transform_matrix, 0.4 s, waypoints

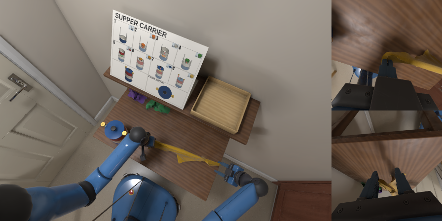R 496 -297 98, 15 58 -80, -98 -1 -19, 40. L 424 102 108, 8 -16 -98, 32 -93 17, 2. Base. Camera 293 -51 1037, 36 17 -92, 47 -88 2
right matrix: 0.119 -0.981 0.152 0.496 -0.814 -0.008 0.580 -0.297 -0.568 -0.193 -0.800 0.098; gripper: 0.040
left matrix: 0.943 0.323 0.081 0.424 0.332 -0.930 -0.156 0.102 0.025 0.174 -0.984 0.108; gripper: 0.002
base: 0.000 0.000 0.000

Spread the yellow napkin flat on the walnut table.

right matrix: 0.109 -0.977 0.183 0.482 -0.724 0.048 0.689 -0.301 -0.681 -0.207 -0.702 0.112
left matrix: 0.940 0.333 0.080 0.424 0.341 -0.929 -0.146 0.104 0.026 0.164 -0.986 0.108; gripper: 0.000
